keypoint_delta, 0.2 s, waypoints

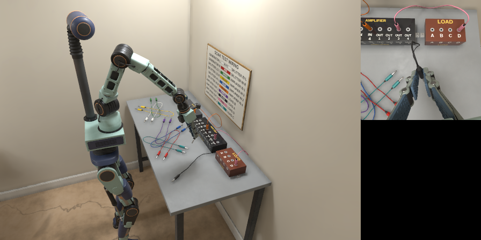R 81 893 1248, 32 94 7, 55 -12 -82, 14. Base. Camera 1098, 0 54 84, 100 0 0

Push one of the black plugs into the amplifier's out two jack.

R511505539539484507521488529 B500500500
